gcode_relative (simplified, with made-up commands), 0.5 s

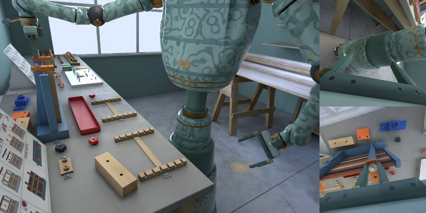R 462 -609 1099, 0 0 -100, -35 -94 0, 25. L -7 276 739, 30 -72 -62, -45 -68 58, 110. Base. Camera 814 428 1258, -72 -58 -39, -64 77 4

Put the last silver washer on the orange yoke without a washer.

T1 G91 G1 X0.1 Y0.2 Z-3.9 A0.2 B-0.1 C0.0 S0.5
